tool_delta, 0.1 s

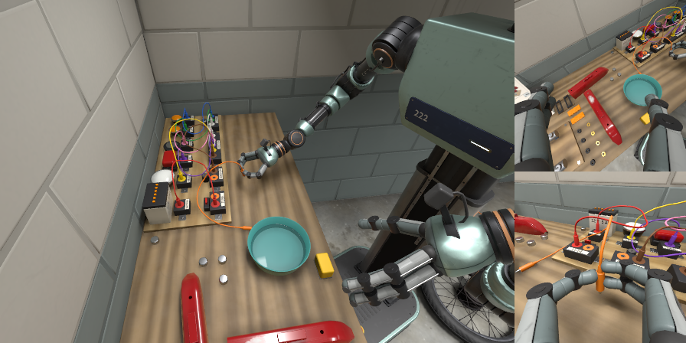R -44 634 689, -83 29 -47, -51 -9 85, 4, tips 0 -11 128, 12 9 130, -12 11 130. L 166 347 204, -76 61 22, 42 22 88, 126, tips 0 75 145, 12 -74 147, -12 -74 147. Base. Camera 710, 2 67 74, 100 -2 0

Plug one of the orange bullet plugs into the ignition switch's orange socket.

R518518529463516509496t500512493i500491494m500489494 L500500501500500500500 B500500500
